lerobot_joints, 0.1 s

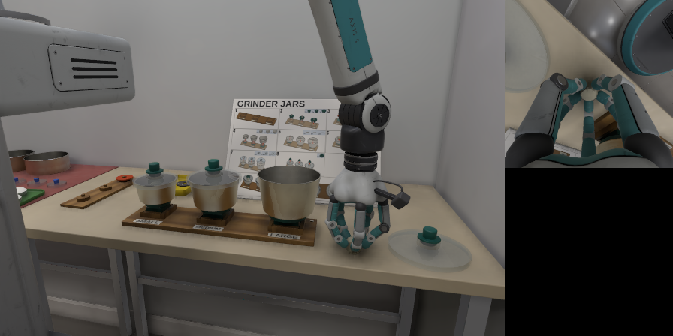R joints 53 62 94 0 24 -128, 378 -425 28, 0 0 -100, 26 97 0, 24, tips 0 -20 146, 19 -6 146, 12 16 147, -12 16 147, -19 -6 147. Torso joints 834. Base. Camera -237 -368 346, 93 23 -27, 24 -97 -1
{"j1.pos": 53.2, "j2.pos": 61.7, "j3.pos": 94.4, "j4.pos": 0.0, "j5.pos": 23.7, "j6.pos": -128.3, "grip.pos": 15, "thumb_x.pos": 0.0, "thumb_y.pos": -19.9, "thumb_z.pos": 145.8, "index_x.pos": 18.8, "index_y.pos": -5.5, "index_z.pos": 146.2, "middle_x.pos": 11.8, "middle_y.pos": 16.3, "middle_z.pos": 147.0, "ring_x.pos": -12.3, "ring_y.pos": 16.2, "ring_z.pos": 147.2, "little_x.pos": -19.3, "little_y.pos": -6.0, "little_z.pos": 146.7, "t1.pos": 834.0, "forward.pos": 0.0, "left.pos": 0.0, "turn_left.pos": 0.0}

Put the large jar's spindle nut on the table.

{"j1.pos": 53.2, "j2.pos": 61.8, "j3.pos": 94.3, "j4.pos": -0.1, "j5.pos": 23.7, "j6.pos": -128.2, "grip.pos": 16, "thumb_x.pos": 0.0, "thumb_y.pos": -21.4, "thumb_z.pos": 144.9, "index_x.pos": 20.2, "index_y.pos": -6.1, "index_z.pos": 145.3, "middle_x.pos": 12.6, "middle_y.pos": 18.1, "middle_z.pos": 145.9, "ring_x.pos": -13.1, "ring_y.pos": 17.6, "ring_z.pos": 146.0, "little_x.pos": -20.5, "little_y.pos": -6.7, "little_z.pos": 145.6, "t1.pos": 833.9, "forward.pos": 0.0, "left.pos": 0.2, "turn_left.pos": 0.0}
